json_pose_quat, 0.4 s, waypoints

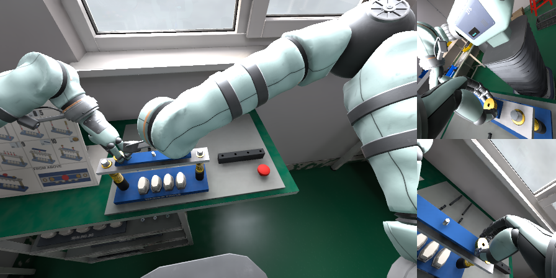R 421 4 206, 0 0 -100, 98 -19 0, 19, tips 13 23 104, 20 53 106, 5 55 105. L 420 169 205, 0 0 -100, 59 81 0, 19, tips 12 -25 104, 20 -55 105, 6 -57 105. Base. Head -9 41. Camera 151 -12 550, 64 -12 -76, -16 -99 2
{"right": {"position": [0.421, 0.004, 0.206], "rotation": [0.002, 0.772, 0.636, 0.000], "gripper": 0.019, "thumb": [0.013, 0.023, 0.104], "index": [0.020, 0.053, 0.106], "middle": [0.005, 0.055, 0.105]}, "left": {"position": [0.420, 0.169, 0.205], "rotation": [0.000, -0.311, -0.950, 0.001], "gripper": 0.019, "thumb": [0.012, -0.025, 0.104], "index": [0.020, -0.055, 0.105], "middle": [0.006, -0.057, 0.105]}, "base": [0.000, 0.000, 0.000], "head": [-0.161, 0.715]}

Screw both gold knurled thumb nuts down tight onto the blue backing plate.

{"right": {"position": [0.421, 0.003, 0.206], "rotation": [0.002, 0.724, 0.690, -0.002], "gripper": 0.023, "thumb": [0.013, 0.021, 0.104], "index": [0.020, 0.056, 0.106], "middle": [0.005, 0.058, 0.105]}, "left": {"position": [0.420, 0.168, 0.206], "rotation": [0.001, -0.242, -0.970, -0.001], "gripper": 0.023, "thumb": [0.012, -0.022, 0.104], "index": [0.020, -0.058, 0.105], "middle": [0.006, -0.059, 0.105]}}
